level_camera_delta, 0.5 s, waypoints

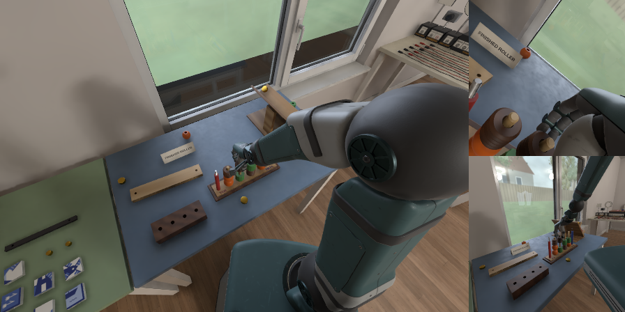R 22 621 412, 0 100 0, -35 0 94, 31, tips 15 23 124, 24 70 125, 6 69 125. Base. Camera 1530, 0 81 59, 100 0 0

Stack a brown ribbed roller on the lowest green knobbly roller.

R500537500500500500486t501518495i499491498m499491497 B500500500
